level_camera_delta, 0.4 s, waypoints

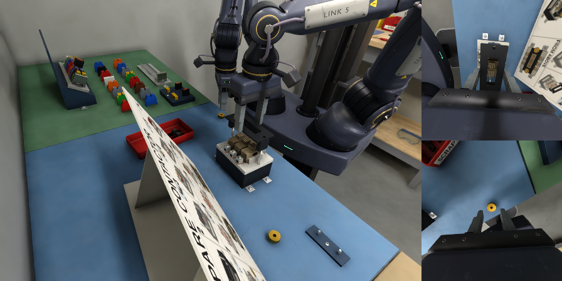R 60 419 757, 0 100 0, -11 0 99, 38. L 109 324 497, 0 100 0, -84 0 -55, 53. Camera 479, 3 61 79, 100 -5 0

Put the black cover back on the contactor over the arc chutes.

R500500499499500500500 L501505500500500501493
